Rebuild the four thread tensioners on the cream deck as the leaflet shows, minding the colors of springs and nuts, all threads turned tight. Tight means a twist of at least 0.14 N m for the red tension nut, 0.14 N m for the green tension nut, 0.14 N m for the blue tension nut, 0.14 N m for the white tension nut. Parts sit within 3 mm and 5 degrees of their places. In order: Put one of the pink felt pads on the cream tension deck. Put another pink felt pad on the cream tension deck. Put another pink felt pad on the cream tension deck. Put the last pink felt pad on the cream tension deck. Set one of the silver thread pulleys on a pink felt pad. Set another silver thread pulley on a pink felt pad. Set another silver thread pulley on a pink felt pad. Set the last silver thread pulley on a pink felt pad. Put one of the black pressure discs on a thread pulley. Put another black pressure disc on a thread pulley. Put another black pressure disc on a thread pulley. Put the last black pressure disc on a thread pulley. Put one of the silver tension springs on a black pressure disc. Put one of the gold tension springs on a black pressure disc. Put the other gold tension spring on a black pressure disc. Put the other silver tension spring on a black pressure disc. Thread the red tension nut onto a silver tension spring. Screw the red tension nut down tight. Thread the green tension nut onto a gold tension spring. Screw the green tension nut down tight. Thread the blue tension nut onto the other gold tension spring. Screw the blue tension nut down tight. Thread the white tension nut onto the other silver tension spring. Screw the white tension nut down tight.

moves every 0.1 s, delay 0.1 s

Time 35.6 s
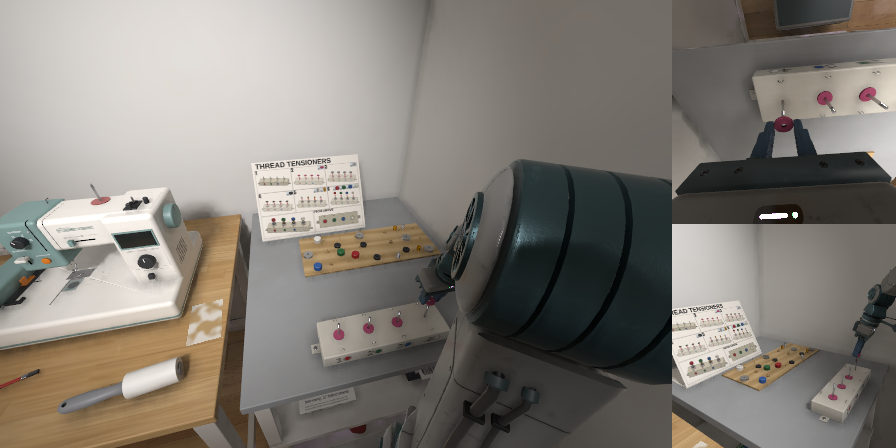C535 R558635358494597525402500478027e529527279

R500511499
R500512500
R500509500
R500505500
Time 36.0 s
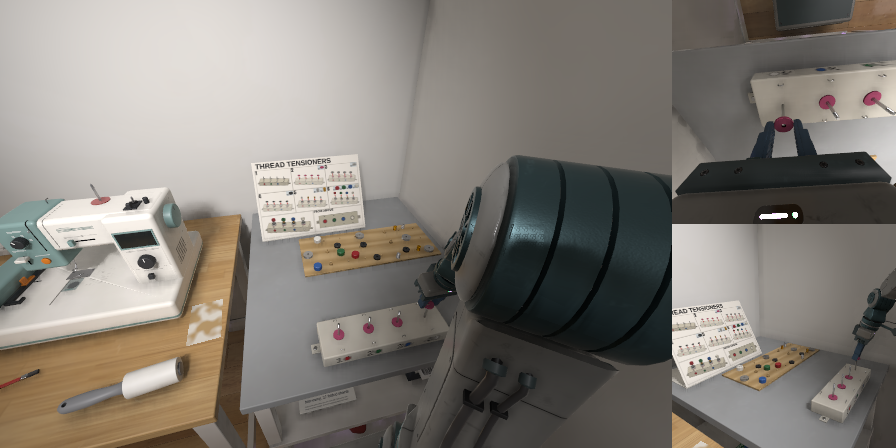C535 R558639358494597525402500478027e530527281

hold
hold
hold
R500508500
R500516500
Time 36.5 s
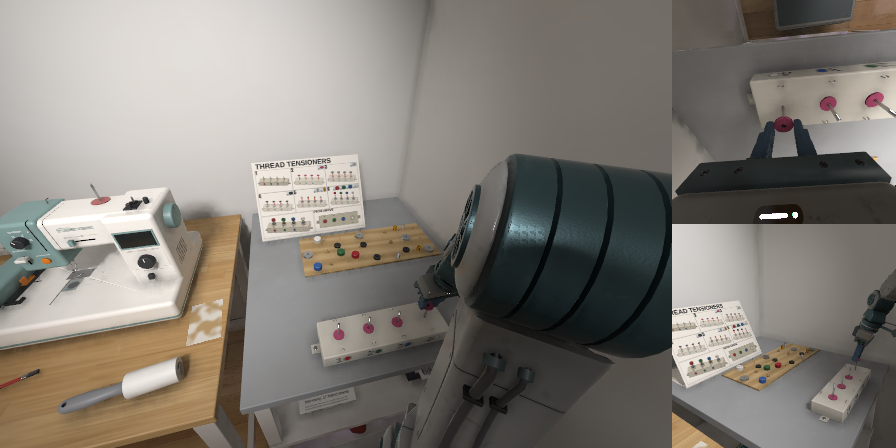C535 R558641358494597525402500478027e531528283

R500522500
R500520500
R500516500
R500511500
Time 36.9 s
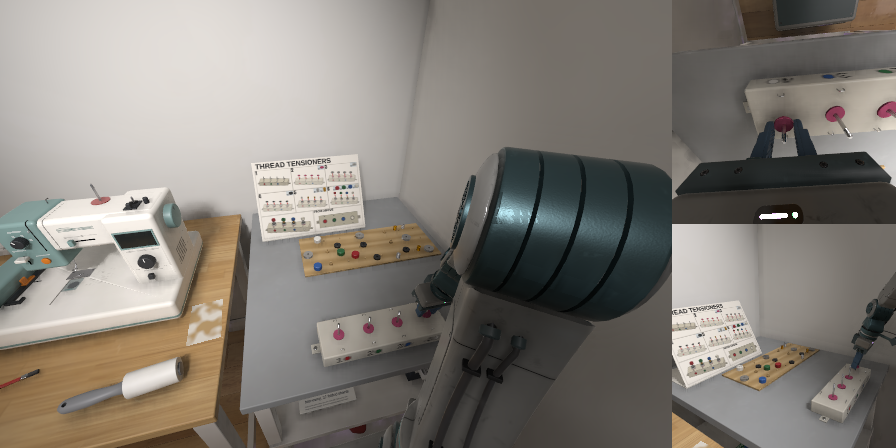C535 R558649358494597525402500478027e533529289

hold
R500501500501500500510
R500500500501500500509
R500500500500500500500
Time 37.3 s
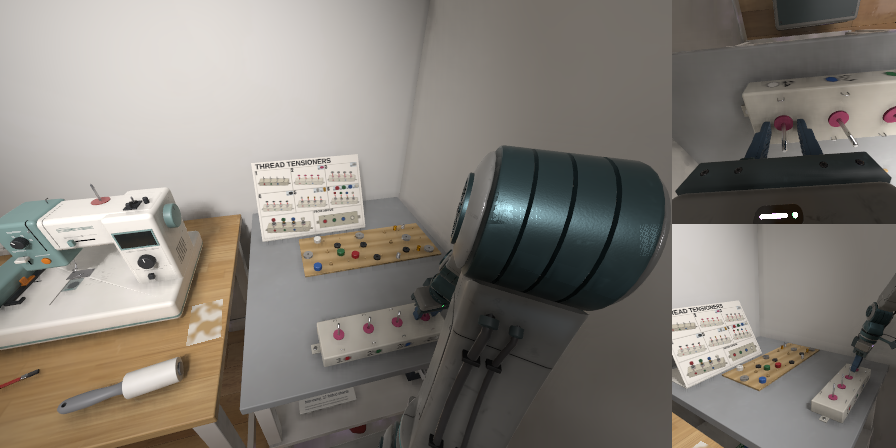C535 R558650358494596526402500478036e533529290

hold
hold
hold
R500482500
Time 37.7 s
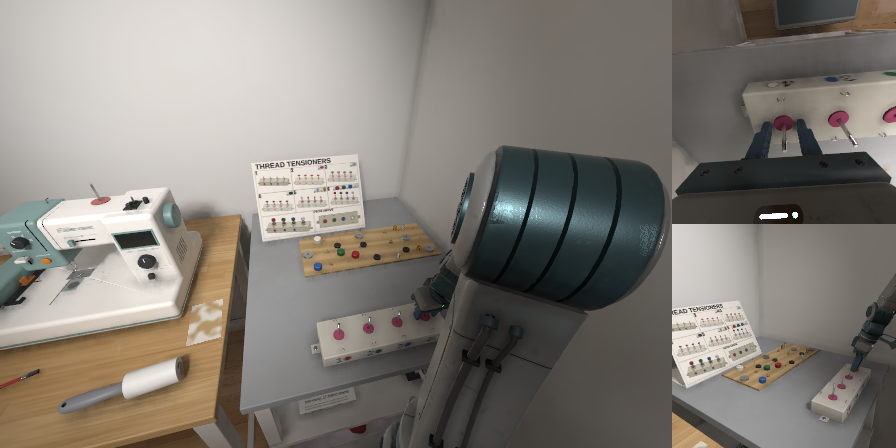C535 R558650358494597525402500478036e533529290

R499465501
R496460503
R490468507499500500506
R479479518498500500500
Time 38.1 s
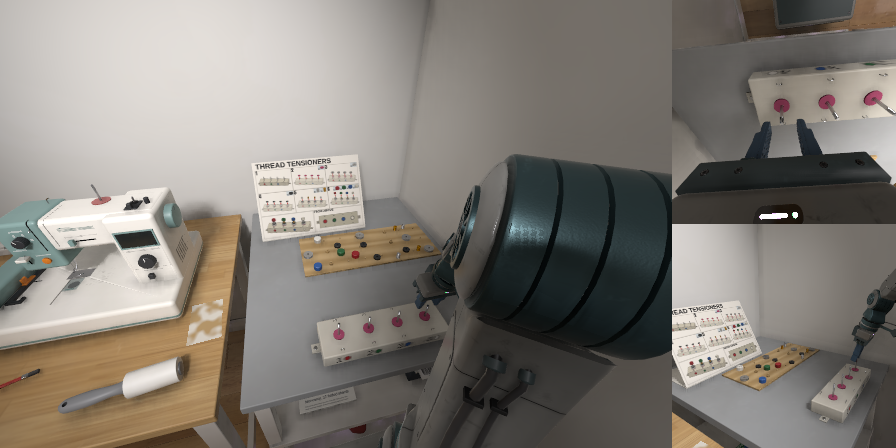C535 R556636360494597525402500478042e529527281

R467487527497500499500
R459494533496500499500
R457497535496500499500
R456499535497500500500
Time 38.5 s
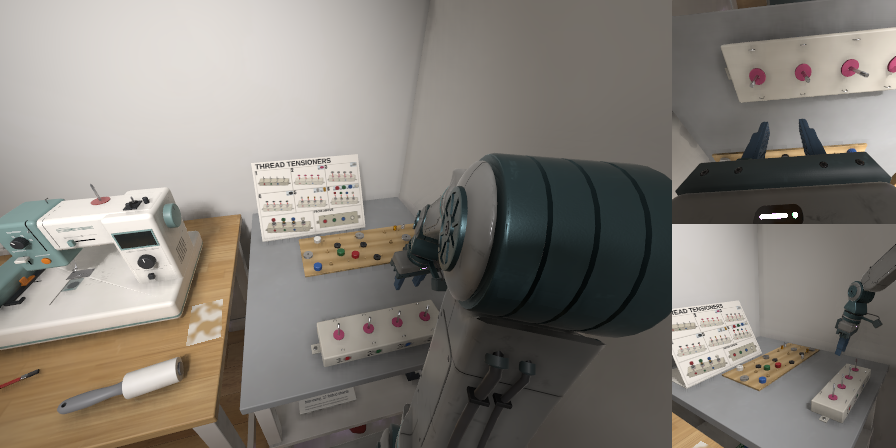C535 R541633372496598520402500479042e529528287

R456500535497500500500
R456501535496500500500
R457501536496500499500
R457502536497500499500
